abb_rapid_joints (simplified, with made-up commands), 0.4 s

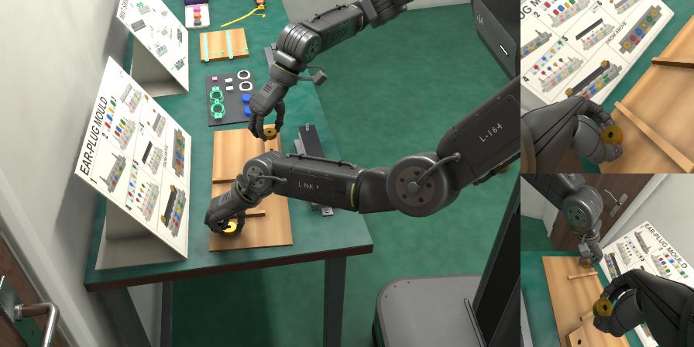R joints 33 38 -50 104 39 -61 16, 514 -114 146, 0 0 -100, 83 56 0, 24, tips 12 20 104, 20 57 105, 5 57 105, -9 36 47, -18 35 43. L joints 38 5 -48 53 11 -46 34, 614 49 22, 0 0 -100, -99 15 0, 26, tips 13 -17 105, 20 -56 106, 5 -56 105, -8 -34 56, -18 -33 50. Torso joints 851. Base. Camera 494 777 812, 4 -75 -66, -100 1 -7
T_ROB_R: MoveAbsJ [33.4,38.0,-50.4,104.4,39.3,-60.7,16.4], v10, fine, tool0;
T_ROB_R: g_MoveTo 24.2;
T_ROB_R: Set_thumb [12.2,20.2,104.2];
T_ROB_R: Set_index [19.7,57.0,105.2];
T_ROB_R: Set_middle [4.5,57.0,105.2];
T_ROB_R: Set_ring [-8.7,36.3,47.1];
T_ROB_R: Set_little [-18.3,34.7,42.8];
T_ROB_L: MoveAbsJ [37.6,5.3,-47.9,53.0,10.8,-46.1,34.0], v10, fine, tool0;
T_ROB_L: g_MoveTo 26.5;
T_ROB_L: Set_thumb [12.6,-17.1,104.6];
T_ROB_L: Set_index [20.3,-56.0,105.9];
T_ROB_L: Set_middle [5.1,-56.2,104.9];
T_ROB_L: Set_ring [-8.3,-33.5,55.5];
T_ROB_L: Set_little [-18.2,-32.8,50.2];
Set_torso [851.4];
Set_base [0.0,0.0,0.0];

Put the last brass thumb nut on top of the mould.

T_ROB_R: MoveAbsJ [33.3,38.0,-50.4,104.4,39.2,-60.7,16.4], v10, fine, tool0;
T_ROB_R: g_MoveTo 9.3;
T_ROB_R: Set_thumb [13.7,41.5,97.3];
T_ROB_R: Set_index [18.7,46.2,102.5];
T_ROB_R: Set_middle [4.6,46.9,101.3];
T_ROB_R: Set_ring [-9.0,35.8,46.7];
T_ROB_R: Set_little [-17.8,33.9,43.5];
T_ROB_L: MoveAbsJ [37.7,7.3,-48.1,59.0,11.8,-50.8,34.3], v60, fine, tool0;
T_ROB_L: g_MoveTo 10.2;
T_ROB_L: Set_thumb [14.1,-36.2,100.5];
T_ROB_L: Set_index [18.3,-45.9,102.9];
T_ROB_L: Set_middle [5.1,-49.0,102.1];
T_ROB_L: Set_ring [-8.3,-33.5,52.5];
T_ROB_L: Set_little [-17.1,-32.8,47.5];
